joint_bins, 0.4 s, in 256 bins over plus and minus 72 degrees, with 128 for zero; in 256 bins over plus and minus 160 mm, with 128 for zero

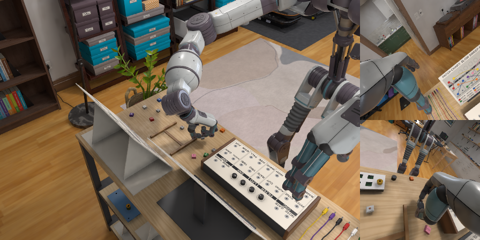R joints 81 25 -84 73 105 -94 -112, 643 -61 42, 0 0 -100, -93 36 0, 2, tips 24 41 134, 27 71 136, 9 56 79. L joints 99 64 -59 88 73 -80 20, 771 488 483, 0 0 -100, -100 0 0, 119, tips 22 14 152, 30 -130 154, 6 -130 154. Torso joints 534. Base. Camera 1186 668 936, -38 -65 -66, -86 52 -1

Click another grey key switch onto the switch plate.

131 140 126 141 126 118 114 0 128 128 128 128 128 128 128 128 128 128 128 128 128 128 128 128 255 128 128 128 128 128 128 128 128 128 128 128 128 128
